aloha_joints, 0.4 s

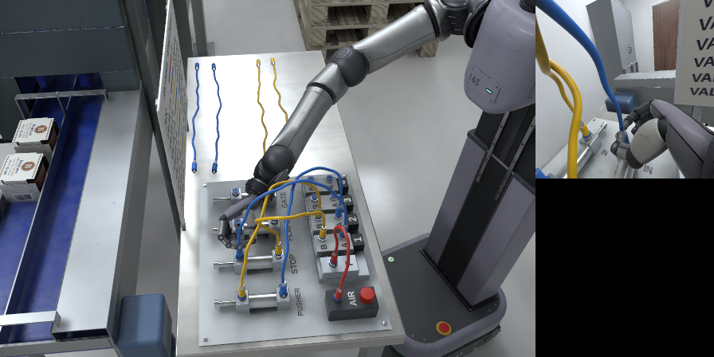R joints 63 17 101 51 45 12 -86, 708 42 79, 28 81 -52, 95 -32 1, 0, tips 15 29 90, 16 45 92, 6 37 57, -8 34 51. Torso joints 846. Base. Camera 892 588 893, -29 -62 -73, -91 42 -1
[1.102, 0.292, 1.766, 0.896, 0.778, 0.209, -1.495, 0.00, 0.015, 0.029, 0.090, 0.016, 0.045, 0.092, 0.006, 0.037, 0.057, -0.008, 0.034, 0.051, 0.846, 0.000, 0.000, 0.000]

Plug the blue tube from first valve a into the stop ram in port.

[1.096, 0.268, 1.725, 0.834, 0.808, 0.161, -1.504, 0.00, 0.016, 0.039, 0.085, 0.018, 0.036, 0.086, 0.006, 0.037, 0.054, -0.008, 0.034, 0.048, 0.846, 0.000, 0.000, 0.000]
